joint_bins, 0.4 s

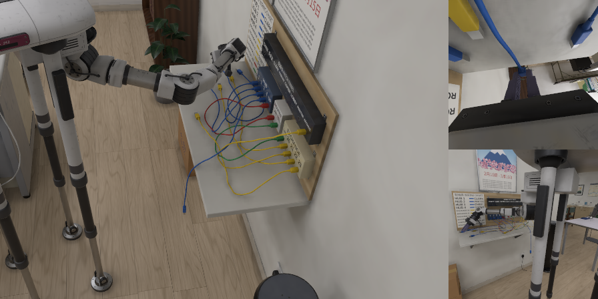R joints 46 79 -88 74 117 -62 -60, 876 69 843, 14 70 -70, -98 19 0, 14. Torso joints 599. Base. Camera -211 -1331 1988, 47 55 -69, 81 -58 8

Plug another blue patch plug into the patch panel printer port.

165 147 133 170 125 137 171 0 129 128 128 128
